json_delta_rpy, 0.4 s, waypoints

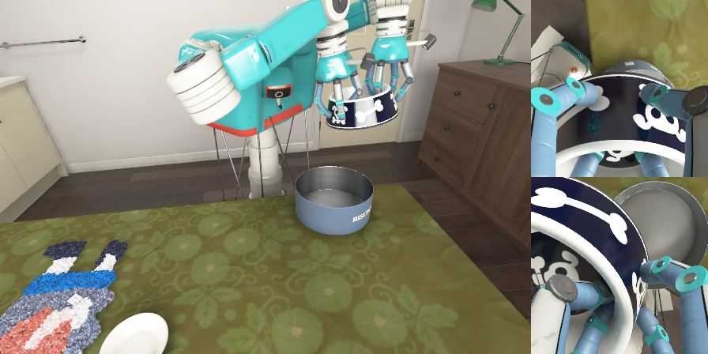R 408 -167 1025, 16 14 -98, -86 -47 -21, 25, tips 0 -11 120, 29 0 123, 0 28 124, -12 0 126. L 468 -72 1041, 7 -2 -100, 100 -5 7, 33, tips 0 31 123, 31 0 124, 0 -15 124, -15 0 124. Camera 693 -745 1235, -58 63 -52, 76 65 -7

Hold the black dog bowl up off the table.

{"right": {"position": {"x": -0.1, "y": 0.1, "z": 1.1}, "rotation": {"roll": 0.4, "pitch": -0.2, "yaw": 0.0}, "grip": 0.08, "thumb": {"thumb_x": 0.0, "thumb_y": 16.5, "thumb_z": -11.8}, "index": {"index_x": -38.4, "index_y": 0.0, "index_z": -23.9}, "middle": {"middle_x": 0.0, "middle_y": -38.9, "middle_z": -25.0}, "ring": {"ring_x": 40.4, "ring_y": 0.0, "ring_z": -36.2}}, "left": {"position": {"x": -0.2, "y": -0.1, "z": -0.1}, "grip": 0.09, "thumb": {"thumb_x": 0.0, "thumb_y": -28.7, "thumb_z": -13.6}, "index": {"index_x": -39.7, "index_y": 0.0, "index_z": -23.4}, "middle": {"middle_x": 0.0, "middle_y": 35.9, "middle_z": -28.0}, "ring": {"ring_x": 36.2, "ring_y": 0.0, "ring_z": -28.6}}}
